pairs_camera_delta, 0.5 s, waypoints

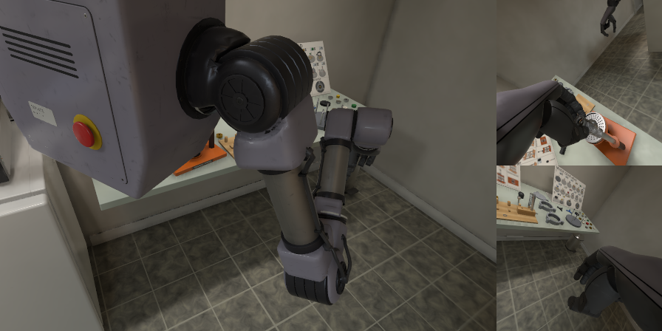R 270 15 840, -8 80 60, 41 -52 75, 31, tips 15 24 124, 22 69 125, 5 70 126, -11 40 66, -27 38 59. L -266 -259 982, -4 80 60, -98 7 -16, 14, tips 15 -32 124, 22 -61 125, 5 -60 125, -12 -43 55, -28 -40 51. Base. Camera 1479, 6 -81 -58

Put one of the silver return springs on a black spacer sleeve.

R: position x=+0 y=+0 z=+0 grip=+1 thumb thumb_x=+0 thumb_y=+0 thumb_z=+0 index index_x=+0 index_y=-1 index_z=+0 middle middle_x=+0 middle_y=+0 middle_z=+0 ring ring_x=+0 ring_y=+0 ring_z=+0 little little_x=+0 little_y=+0 little_z=+0 | L: position x=-4 y=+52 z=+38 rotation rx=+0.0 ry=-0.2 rz=-0.1 grip=-13 thumb thumb_x=+2 thumb_y=-20 thumb_z=-7 index index_x=-1 index_y=+10 index_z=-3 middle middle_x=+0 middle_y=+11 middle_z=-5 ring ring_x=+0 ring_y=+1 ring_z=+1 little little_x=+0 little_y=+0 little_z=+0 | base forward=+0 left=+0 turn_left=+0.0
